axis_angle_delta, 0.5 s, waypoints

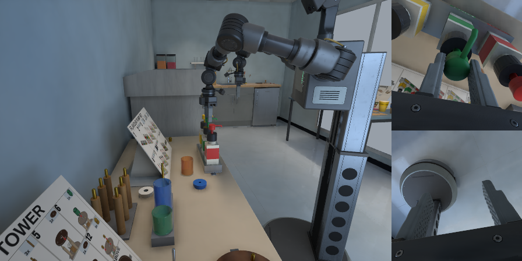R 451 -311 300, 0 0 -100, 14 -99 0, 64. L 558 131 229, 0 0 -100, -56 83 0, 30. Base. Camera 331 1155 486, 26 -92 -29, -96 -27 -1

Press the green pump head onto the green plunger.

right position: 0.0 0.0 0.0
left position: 0.0 0.1 -1.2; gripper: 2.1
base: 0.0 0.0 0.0
